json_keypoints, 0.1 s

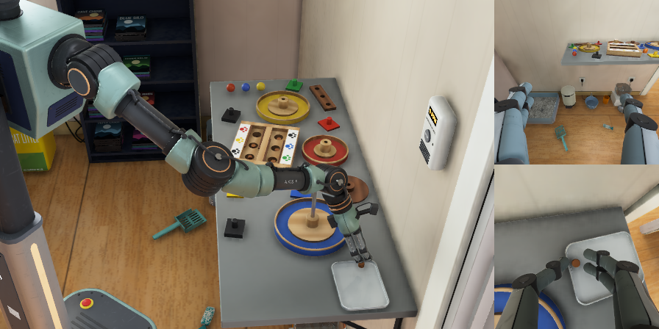R 355 -803 52, 8 -47 -88, -87 -45 17, 20, tips 0 -19 146, 12 18 147, -12 18 146. L 516 334 138, 61 -72 -34, -78 -62 -8, 126, tips 0 75 145, 12 -74 147, -12 -74 147. Base. Camera -709 -1155 1213, 65 43 -63, 56 -83 0
{"right": {"points": [346.2, -745.9, 157.7, 373.1, -793.5, 49.0, 337.8, -811.9, 55.9], "thumb": [0.0, -19.4, 145.6], "index": [11.5, 18.3, 146.9], "middle": [-11.5, 17.8, 146.2]}, "left": {"points": [443.0, 420.5, 178.9, 458.8, 288.9, 132.3, 572.7, 379.6, 144.0], "thumb": [0.0, 75.1, 145.4], "index": [11.5, -74.1, 146.5], "middle": [-11.5, -74.1, 146.5]}, "base": [0.0, 0.0, 0.000]}

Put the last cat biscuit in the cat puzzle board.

{"right": {"points": [348.7, -744.1, 154.3, 370.2, -793.7, 45.8, 339.8, -809.6, 52.7], "thumb": [0.0, -15.4, 145.5], "index": [11.5, 13.3, 146.9], "middle": [-11.5, 14.8, 147.2]}, "left": {"points": [442.9, 420.5, 178.7, 458.8, 288.9, 132.3, 572.7, 379.6, 144.1]}, "base": [-0.1, 0.1, 0.000]}
